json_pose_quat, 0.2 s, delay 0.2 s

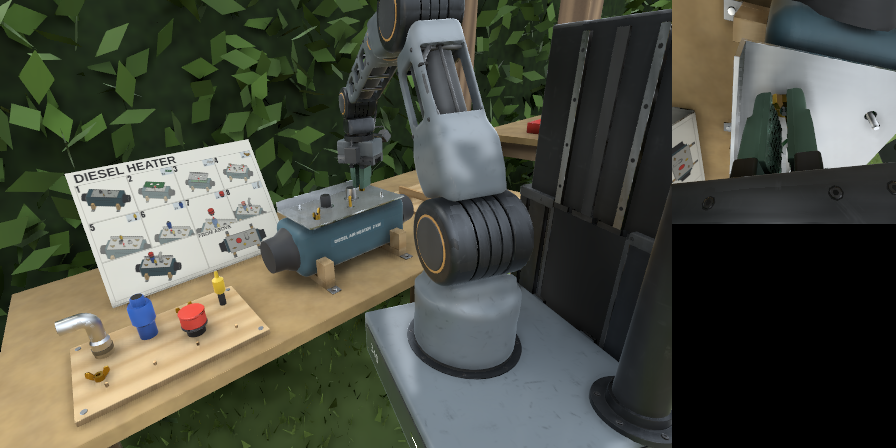R 74 -462 153, 0 1 -100, -72 70 0, 9. Base. Camera 308 394 429, -17 -90 -40, -97 22 -8
{"arm": {"position": [0.074, -0.462, 0.153], "rotation": [0.001, -0.389, 0.921, 0.003], "gripper": 0.009}, "base": [0.000, 0.000, 0.000]}

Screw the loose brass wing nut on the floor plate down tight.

{"arm": {"position": [0.078, -0.460, 0.174], "rotation": [0.001, -0.455, 0.891, 0.003], "gripper": 0.025}}
